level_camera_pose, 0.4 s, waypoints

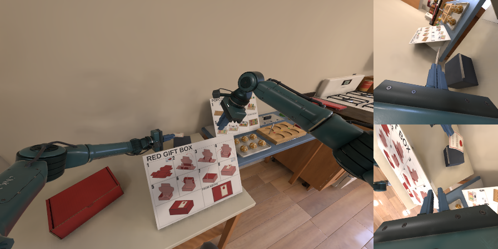R 147 287 458, -28 93 22, -12 -26 96, 12. L -83 435 578, 78 16 60, -2 97 -24, 0. Base. Camera 1395, 0 52 85, 100 0 0
R537572364472593522488474596012 L479609394578516560498597476000 B500500500

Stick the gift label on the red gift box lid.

R537572365472594522488474596012 L479608394579516559498597476000 B500500499
